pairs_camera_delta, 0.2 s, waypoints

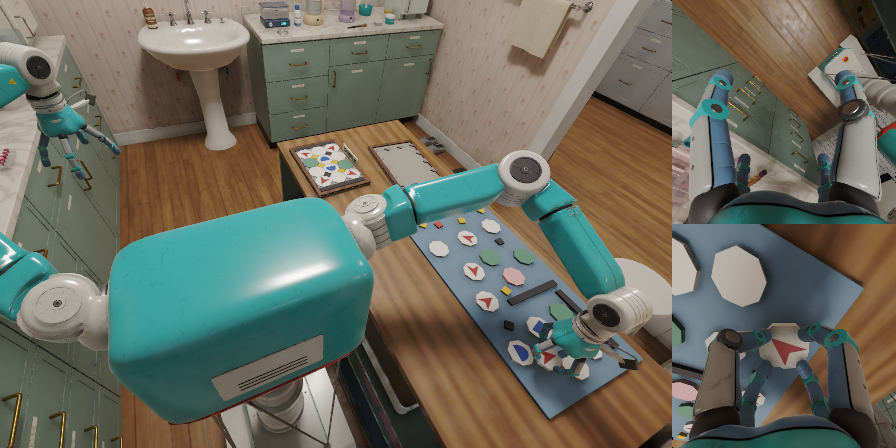R 486 295 720, -7 68 73, -100 0 -10, 43, tips 0 -27 123, 29 0 123, 0 30 123, -30 0 123. L -614 -163 771, -6 67 74, 91 -26 32, 126, tips 0 73 123, 73 0 123, 0 -73 123, -73 0 123. Base. Camera 768, 6 -67 -74

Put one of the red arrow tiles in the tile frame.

R: position x=-16 y=-43 z=+25 rotation rx=-0.6 ry=+5.9 rz=+6.4 grip=-15 thumb thumb_x=+0 thumb_y=+17 thumb_z=-8 index index_x=-27 index_y=+0 index_z=-13 middle middle_x=+0 middle_y=-28 middle_z=-12 ring ring_x=+28 ring_y=+0 ring_z=-13 | L: position x=+0 y=+0 z=+0 | base forward=+0 left=+0 turn_left=+0.0
